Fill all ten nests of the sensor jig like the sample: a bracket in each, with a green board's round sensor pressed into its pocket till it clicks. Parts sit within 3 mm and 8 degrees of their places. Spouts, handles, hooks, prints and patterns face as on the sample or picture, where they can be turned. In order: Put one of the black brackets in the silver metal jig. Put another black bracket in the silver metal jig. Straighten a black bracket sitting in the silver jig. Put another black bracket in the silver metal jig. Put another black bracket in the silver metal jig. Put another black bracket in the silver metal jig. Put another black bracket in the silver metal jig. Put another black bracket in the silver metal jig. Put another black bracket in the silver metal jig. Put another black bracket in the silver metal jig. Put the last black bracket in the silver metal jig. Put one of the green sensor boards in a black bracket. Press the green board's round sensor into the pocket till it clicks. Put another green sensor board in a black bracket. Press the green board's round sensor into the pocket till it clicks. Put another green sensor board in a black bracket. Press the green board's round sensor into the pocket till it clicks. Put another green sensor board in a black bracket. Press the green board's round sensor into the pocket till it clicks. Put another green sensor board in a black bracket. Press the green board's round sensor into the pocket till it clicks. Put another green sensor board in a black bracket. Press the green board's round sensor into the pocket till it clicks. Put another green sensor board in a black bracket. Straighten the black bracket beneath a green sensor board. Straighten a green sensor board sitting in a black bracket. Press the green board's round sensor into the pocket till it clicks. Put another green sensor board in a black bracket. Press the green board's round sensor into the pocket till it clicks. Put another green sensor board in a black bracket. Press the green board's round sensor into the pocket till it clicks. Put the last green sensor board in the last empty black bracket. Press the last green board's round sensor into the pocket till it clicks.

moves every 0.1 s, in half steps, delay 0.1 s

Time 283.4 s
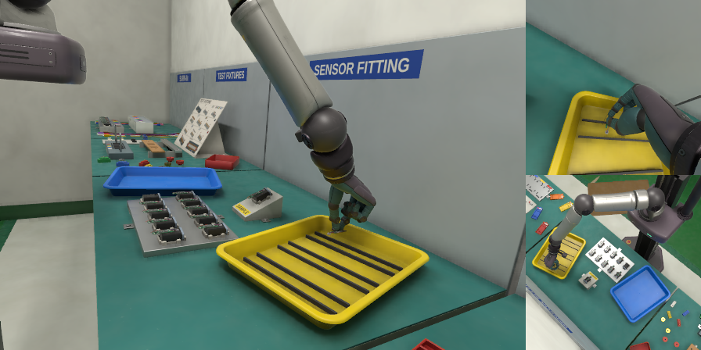C514 R546565415489598514590504542000t515540624i516554625m507545565r490542558l478541553e474443398

R496476501
R494452502499496498500
R479418506500484496500
R455400512500468494500
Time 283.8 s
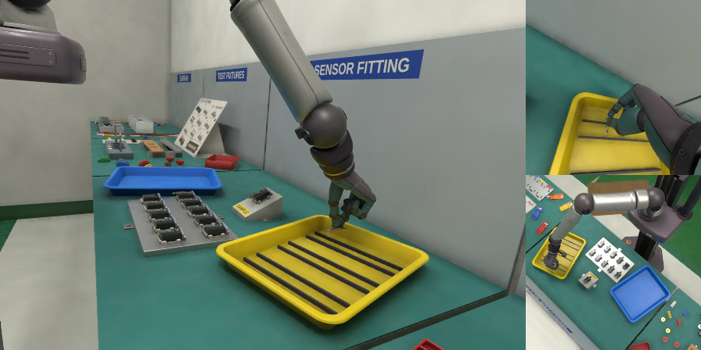C514 R546562415489598514590504543000t515540624i517554625m507545566r490542559l478540553e474440398

R425414522500446489500e472416476
R402448528499430485500i501494498
R389480535499418485500t501507498i501493497m500500499r500500499
R387494534497414486500t501508498i501492497m500500498r499501498l500501499
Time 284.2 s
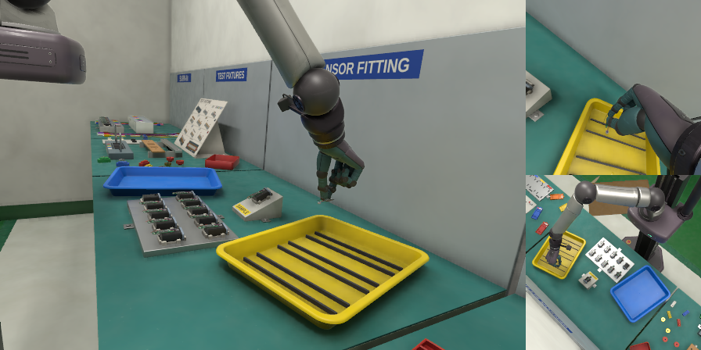C514 R536548418491599511576499565000t515540624i517554625m507545566r490542559l478540553e469426394

R385498534497412486500t501510497i501491497
R383500535496412489500t501511496i501490496m500500498r500501498l500501499
R383500535496414489500t502512496i502489496
R383500535495414491500r500500499l501500499e497476531
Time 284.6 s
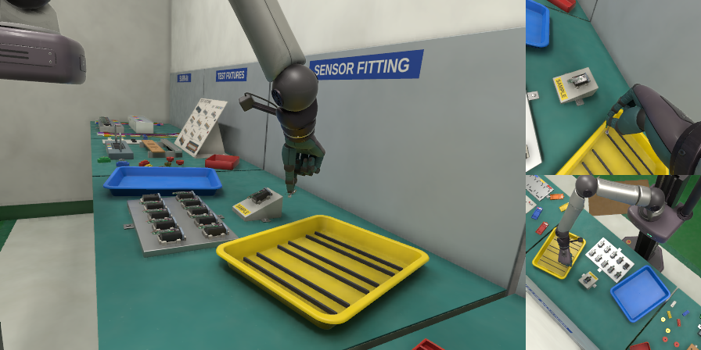C514 R517547423496600505535496593000t514540624i516554625m507545564r490543557l478542552e467422390

R385500534493412492500e498476541
R383500535491412493500e498474552
R384500537490412495500
R383500535490414495500
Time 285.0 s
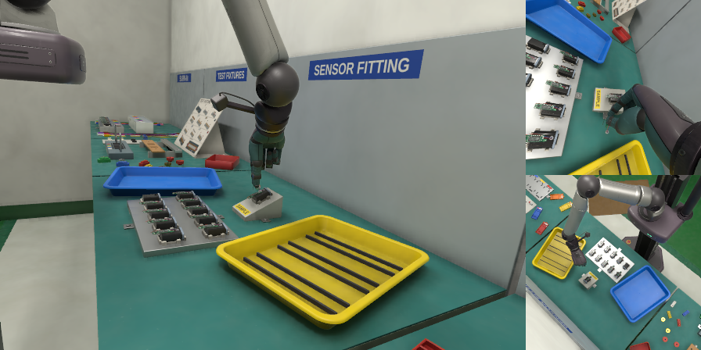C514 R496547430501600500479501598000t515541624i517554626m507545563r490543556l478542551e466416398

R385500534488414496500
R385500534486414497500
R385498534485412499500
R385498534485414501500e483478611
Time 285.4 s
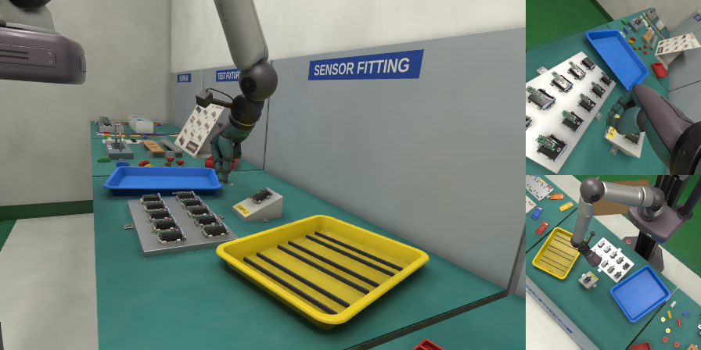C514 R479547435505600495439507579000t515541624i517554626m507545563r490543556l478542551e465412406

R387500534484414502500e478480619
R387500534484416502500e470484626
R385500534482414503500t501510496i501490496
R386498532480416503500t501511496i501489496
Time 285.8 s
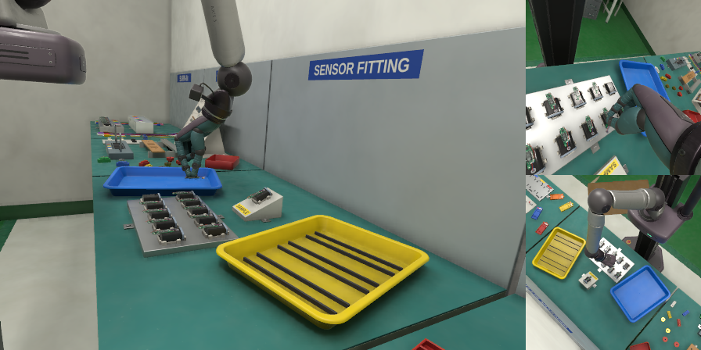C514 R457547442509599488406513532000t515541624i517554626m507545563r490543556l478542551e460408431

R387500534481416505500t501507497i501492497m500501499
R390506532479420506500t501504498i501496498m500500501l500500501
R403532527481430507500r500499501
R422560520485444506500t501505499m500499502r500499502l500499502
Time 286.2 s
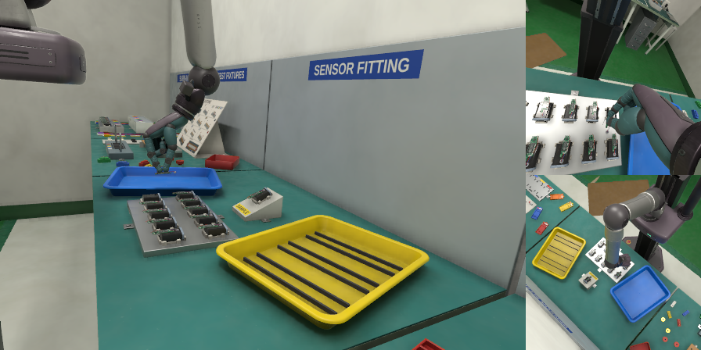C514 R441547447514598483401512488000t515540624i517554625m507545563r490543556l478542551e452408448

R451572512491466503500m500499502l501499502e483578587
R476568505496484501500e496570557
R493544498
hold
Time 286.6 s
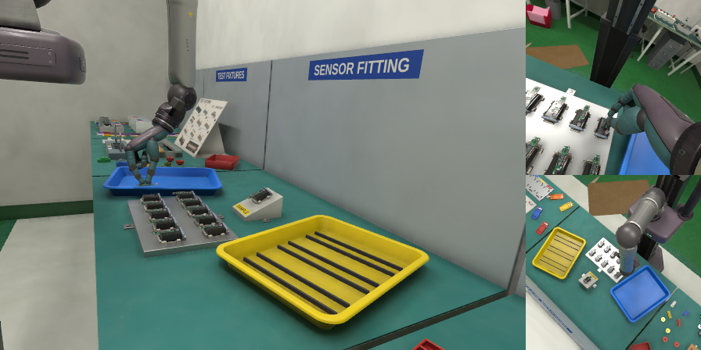C514 R430559450516597480408507462000t515540624i517554625m507544566r490542558l479541553e448422466

R499504498
hold
hold
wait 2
R500500496
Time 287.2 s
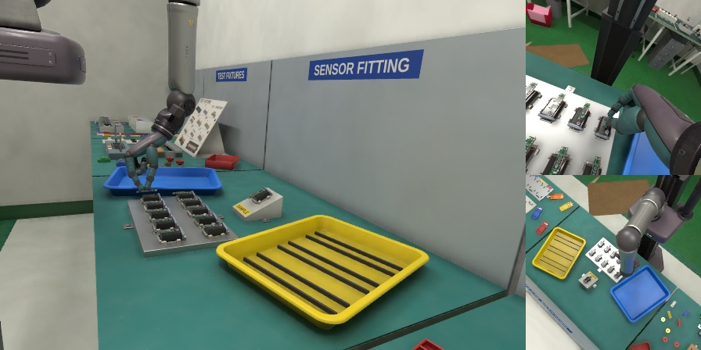C514 R430561450516597480408508463000t515540624i517554625m507544566r490542558l479541553e448422466

hold
hold
hold
R497506499500502500500
R497512499502504499500
